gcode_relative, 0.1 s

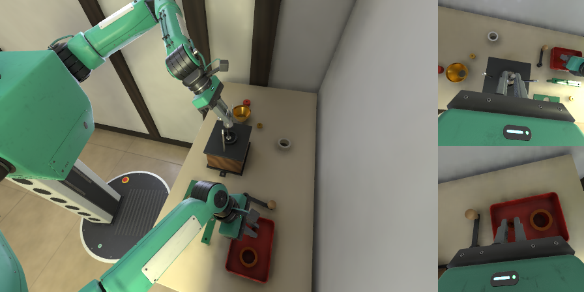R 739 -221 851, 56 -14 -82, -24 -97 0, 15. L 653 79 1019, 55 -14 -82, -24 -97 1, 15. Base. Camera 688 -379 1474, -9 60 -80, 100 7 -6

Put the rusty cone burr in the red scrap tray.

T1 G91 G1 X0.0 Y-0.1 Z-3.3 A0.0 B0.0 C0.0 S0.3
T2 G91 G1 X-0.2 Y0.1 Z-13.9 A0.0 B0.0 C0.0 S0.0
